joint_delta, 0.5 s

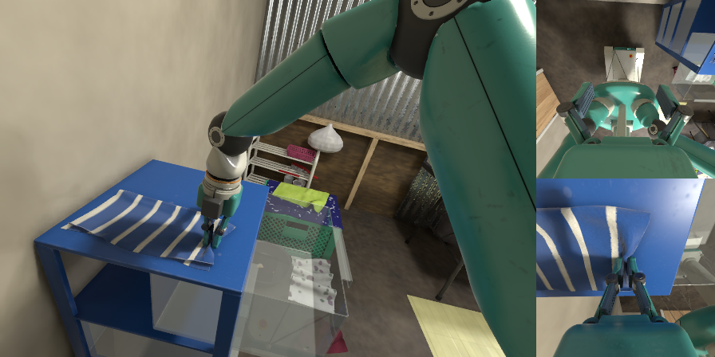R joints 39 22 102 -21 42 68, 396 -498 896, 5 0 -100, -100 6 -5, 6. L joints -40 33 59 -15 101 39, 438 -6 1212, 0 0 -100, 0 -100 0, 96. Torso joints 544. Camera 298 -130 1257, 3 -88 -47, -97 -13 19

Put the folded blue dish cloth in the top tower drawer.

R490487485509527496499 L500500499500501500500
